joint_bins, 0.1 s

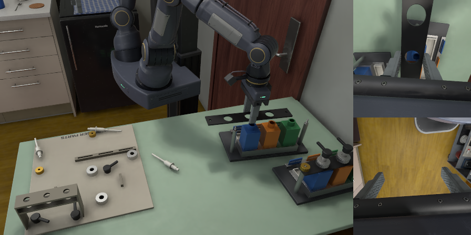R joints 20 -22 18 115 -13 85 -2, 251 -279 305, 0 0 -100, 0 100 0, 110. L joints 77 12 -39 86 17 67 44, -57 632 184, 0 0 -100, -31 -95 0, 41. Torso joints 533. Base. Camera 510 1196 775, -37 -69 -62, -88 47 1

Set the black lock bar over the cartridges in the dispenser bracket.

128 128 128 128 128 128 128 255 141 138 127 119 138 132 114 72 128 128 128 128
